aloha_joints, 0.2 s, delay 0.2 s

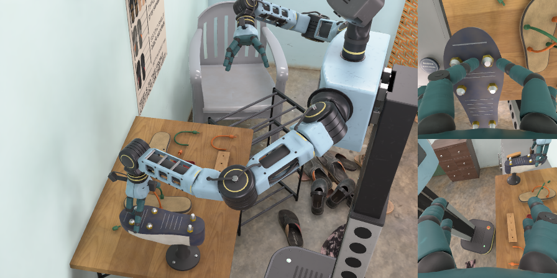R joints 48 51 -34 108 -55 88 -135, 389 -101 418, -30 80 -51, 95 24 -19, 112, tips 19 -66 131, 19 66 131, -19 66 131, -19 -66 131. L joints 54 54 -53 70 -112 89 -74, 534 416 184, 0 0 -100, 11 -99 0, 23, tips 19 20 132, 19 -20 132, -19 -92 115, -19 92 115. Torso joints 865. Base. Camera -13 1266 1341, 27 -70 -66, -93 -37 0
[0.941, 0.934, -0.923, 1.229, -1.949, 1.554, -1.287, 0.21, 0.019, 0.020, 0.132, 0.019, -0.020, 0.132, -0.019, -0.092, 0.115, -0.019, 0.092, 0.115, 0.841, 0.887, -0.602, 1.889, -0.967, 1.533, -2.356, 1.00, 0.019, -0.066, 0.131, 0.019, 0.066, 0.131, -0.019, 0.066, 0.131, -0.019, -0.066, 0.131, 0.865, 0.000, 0.000, 0.000]

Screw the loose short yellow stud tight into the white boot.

[0.933, 0.848, -0.854, 1.177, -2.023, 1.595, -0.155, 0.21, 0.019, 0.020, 0.132, 0.019, -0.020, 0.132, -0.019, -0.092, 0.115, -0.019, 0.091, 0.116, 0.840, 0.887, -0.602, 1.889, -0.967, 1.533, -2.356, 1.00, 0.019, -0.066, 0.131, 0.019, 0.066, 0.131, -0.019, 0.066, 0.131, -0.019, -0.066, 0.131, 0.865, 0.000, 0.000, 0.000]
